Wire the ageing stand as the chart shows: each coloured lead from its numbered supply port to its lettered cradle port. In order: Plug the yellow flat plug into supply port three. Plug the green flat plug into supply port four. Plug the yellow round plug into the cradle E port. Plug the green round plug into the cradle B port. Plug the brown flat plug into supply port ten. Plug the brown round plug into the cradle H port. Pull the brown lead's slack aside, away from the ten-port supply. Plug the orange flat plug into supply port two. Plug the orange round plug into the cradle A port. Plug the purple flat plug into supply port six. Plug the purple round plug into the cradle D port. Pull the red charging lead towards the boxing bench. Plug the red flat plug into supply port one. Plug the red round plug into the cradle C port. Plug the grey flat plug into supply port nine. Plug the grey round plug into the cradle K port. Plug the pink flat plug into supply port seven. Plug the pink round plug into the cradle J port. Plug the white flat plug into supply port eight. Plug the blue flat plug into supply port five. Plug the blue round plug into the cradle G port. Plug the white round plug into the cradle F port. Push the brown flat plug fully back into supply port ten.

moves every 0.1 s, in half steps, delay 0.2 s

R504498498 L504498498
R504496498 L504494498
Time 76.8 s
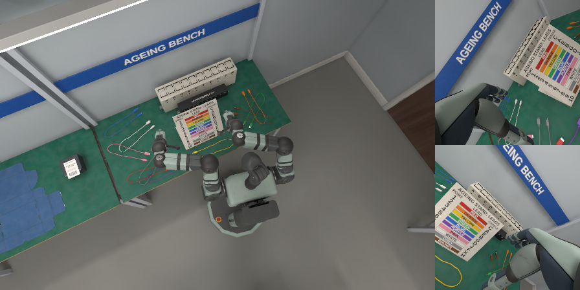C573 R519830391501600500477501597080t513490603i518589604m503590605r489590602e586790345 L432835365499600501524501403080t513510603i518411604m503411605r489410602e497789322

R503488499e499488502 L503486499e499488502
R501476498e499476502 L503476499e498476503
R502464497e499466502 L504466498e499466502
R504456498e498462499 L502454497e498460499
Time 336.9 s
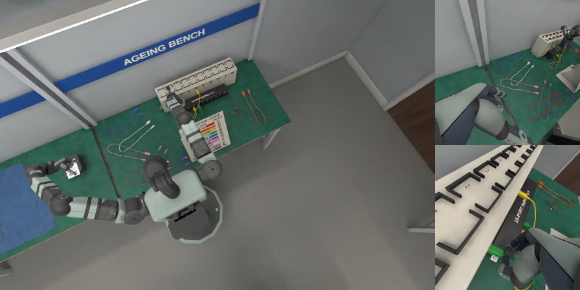C573 R438900453453587514587543524000t511531590i516543592m506538553r491536547e463807386 L314843328578560482524445420060t512511603i513412604m505463562r492466555e341779275

R508496489
R508496489
Rt503510495i502490494
hold
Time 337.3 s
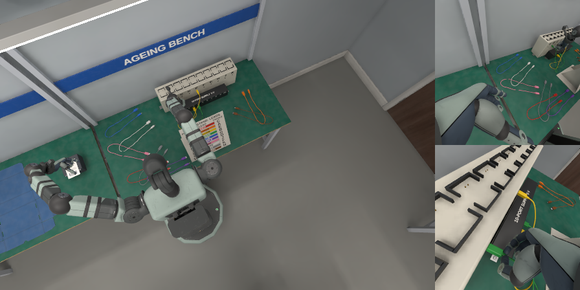C573 R438900452452587515587543525000t513531591i516543592m506538553r491536546e464803386 L314844329578560482524445420060t512511603i513412604m505463562r492466555e341779275

Ri502490493
Rt503511494
hold
hold
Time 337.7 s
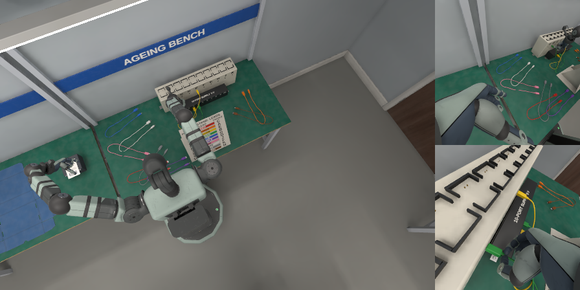C573 R438899452452587515587543525000t513530591i516542592m506538553r491536546e464803386 L314843329578560482524445420060t512511603i513412604m505463562r492466555e341779274

hold
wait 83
R504498497
hold
hold
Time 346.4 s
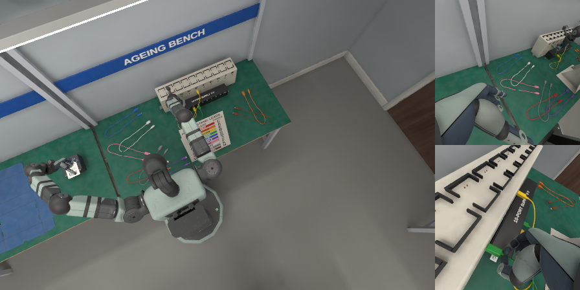C573 R438899452452587515587543525000t513530591i516542592m506538553r491536546e464803386 L314843329578560482524445420060t512511603i513412604m505463562r492466555e341779274

hold
R504498497
hold
hold
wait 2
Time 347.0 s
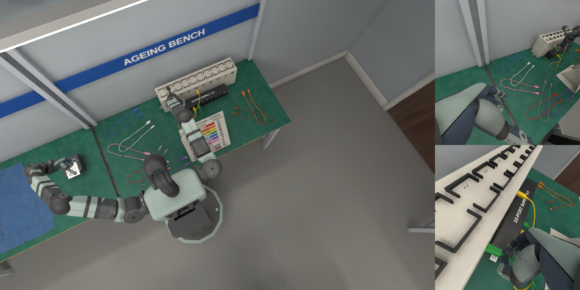C573 R438899452453587515587543525000t513530591i516542592m506538553r491536546e464803386 L314843329578560482524445420060t512511603i513412604m505463562r492466555e341779274

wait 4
Rt502507496i501494496m500500502r500500502
Rt502500499i500504498m500498504r500498505
Rt502494500i499512500m500498507r500499506
Rt501493501i498513500m500499507r500500506
Rt500493500r500499505
Rt500497500i499504500m500501503
hold
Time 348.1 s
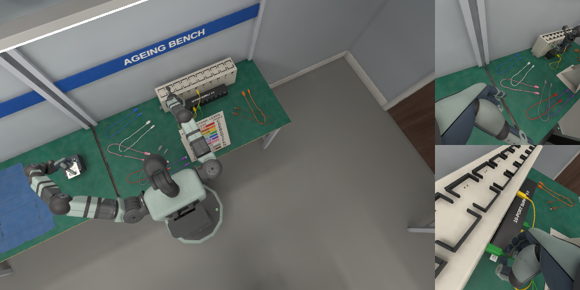C573 R438899452453587515587543525005t514526591i515552591m506536559r492535552e464803386 L314843329578560482524445420060t512511603i513412604m505463562r492466555e341779274

R504498497
R517480486502494501500i500499500
R531458472503484504500
R550438466505470507500
